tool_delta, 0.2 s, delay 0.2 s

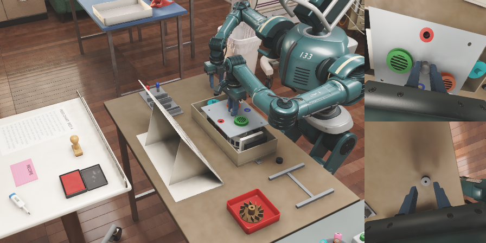R 125 948 1598, -1 100 0, 95 1 32, 36. L 167 878 1272, 0 100 0, -43 0 90, 21. Base. Camera 1008, -2 59 81, 100 4 0

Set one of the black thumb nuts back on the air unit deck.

R499501539500500500500 L500500518500500500479 B500500500
